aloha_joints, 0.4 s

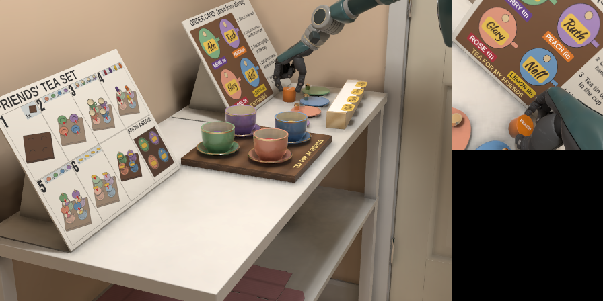R joints 32 73 -59 53 119 -29 -42, 486 -613 821, -1 0 -100, 100 -4 0, 21, tips 15 21 125, 15 70 126, 6 44 68, -10 41 61, -21 40 55. Torso joints 767. Base. Camera 141 1422 1433, 24 -90 -36, -97 -25 -2
[0.566, 1.266, -1.027, 0.933, 2.081, -0.505, -0.728, 0.22, 0.015, 0.021, 0.125, 0.015, 0.070, 0.126, 0.006, 0.044, 0.068, -0.010, 0.041, 0.061, -0.021, 0.040, 0.055, 0.767, 0.000, 0.000, 0.000]

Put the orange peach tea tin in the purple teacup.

[0.628, 1.361, -1.112, 1.158, 1.875, -0.452, -0.424, 0.06, 0.016, 0.028, 0.124, 0.016, 0.064, 0.125, 0.006, 0.044, 0.068, -0.010, 0.041, 0.060, -0.021, 0.040, 0.055, 0.767, 0.000, 0.000, 0.000]
